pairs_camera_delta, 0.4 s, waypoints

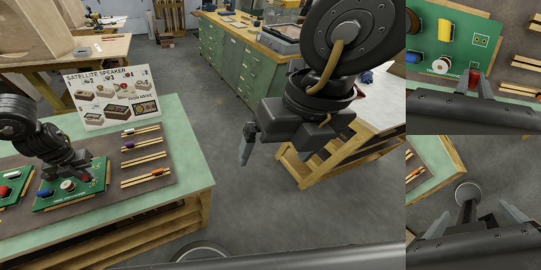R 136 41 286, 0 67 75, 100 -6 5, 110. L -420 150 544, 0 67 74, 94 -25 23, 20. Base. Camera 584, 0 -67 -75

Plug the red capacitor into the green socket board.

R: position x=+0 y=+0 z=-1 | L: position x=-1 y=+10 z=+13 rotation rx=+0.1 ry=+0.0 rz=+0.0 grip=-20 | base forward=+0 left=+0 turn_left=+0.0
